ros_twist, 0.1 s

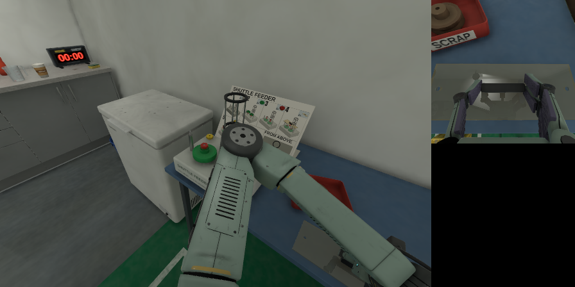R 283 -451 -18, 30 -48 -82, -84 -54 1, 79. Base. Camera 239 -27 515, 76 -25 -59, -31 -95 0

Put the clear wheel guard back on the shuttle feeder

twist: {linear: {x: -0.001, y: 0.000, z: 0.031}, angular: {x: 0.00, y: 0.00, z: 0.00}}
gripper: {position: 0.066}
cmd_vel: {linear: {x: 0.000, y: 0.000}, angular: {z: 0.00}}
